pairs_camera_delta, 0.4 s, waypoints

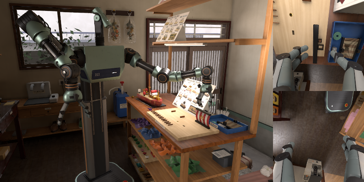R -306 135 944, 1 97 24, 77 -16 62, 126, tips 0 -75 146, 12 74 147, -12 74 147. L 484 92 1347, 1 97 24, 94 -9 32, 61, tips 0 42 146, 12 -36 147, -12 -36 147. Base. Camera 593, -1 -97 -24

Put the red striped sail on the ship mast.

R: position x=+0 y=+0 z=+0 | L: position x=+0 y=+8 z=+1 rotation rx=-0.1 ry=+0.1 rz=-0.4 grip=-9 thumb thumb_x=+0 thumb_y=-7 thumb_z=+0 index index_x=+0 index_y=+3 index_z=+0 middle middle_x=+0 middle_y=+4 middle_z=+0 | base forward=+0 left=+0 turn_left=+0.0
